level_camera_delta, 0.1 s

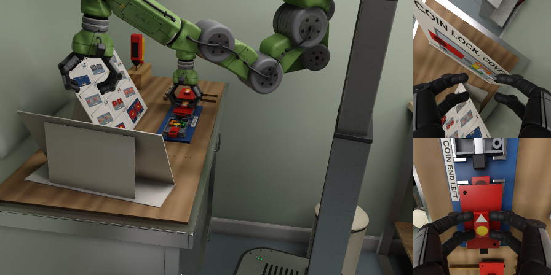R -47 581 1567, 2 100 0, -99 2 13, 23, tips 18 -20 130, 18 18 130, -18 19 130, -18 -20 130. L -265 356 1026, -13 99 -5, -91 -14 -38, 45, tips 18 31 131, 18 -30 131, -18 -30 131, -18 29 130. Base. Camera 621, 3 41 91, 100 -6 0

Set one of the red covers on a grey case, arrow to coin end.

R500502500500500500503t500498500i500501500m500502500r500498500 L500500500500500500499t500499500i500500500m500501499r500500500 B500500500
